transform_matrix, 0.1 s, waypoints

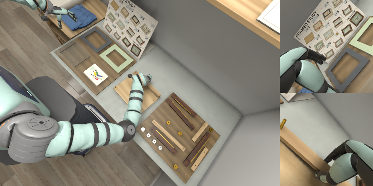R 568 -265 42, 0 -3 -100, 99 -10 0, 10, tips 14 24 104, 13 56 104, 5 38 53. L 447 286 246, 0 -1 -100, -99 17 0, 81, tips 13 10 103, 18 -89 104, 3 -89 105. Base. Camera 200 -437 871, 32 17 -93, 66 -75 8
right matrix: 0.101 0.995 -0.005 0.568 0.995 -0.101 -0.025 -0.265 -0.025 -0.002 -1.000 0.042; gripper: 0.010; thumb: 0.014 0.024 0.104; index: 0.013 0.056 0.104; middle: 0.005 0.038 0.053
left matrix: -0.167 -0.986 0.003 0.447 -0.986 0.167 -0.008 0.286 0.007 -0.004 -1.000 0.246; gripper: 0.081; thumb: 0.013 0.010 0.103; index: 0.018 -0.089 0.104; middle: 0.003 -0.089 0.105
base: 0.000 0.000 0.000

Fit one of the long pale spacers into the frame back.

right matrix: 0.100 0.995 -0.013 0.567 0.995 -0.100 -0.017 -0.267 -0.018 -0.011 -1.000 0.030; gripper: 0.000; thumb: 0.015 0.036 0.101; index: 0.015 0.044 0.101; middle: 0.005 0.038 0.052
left matrix: -0.167 -0.986 0.002 0.448 -0.986 0.167 -0.006 0.285 0.005 -0.003 -1.000 0.246
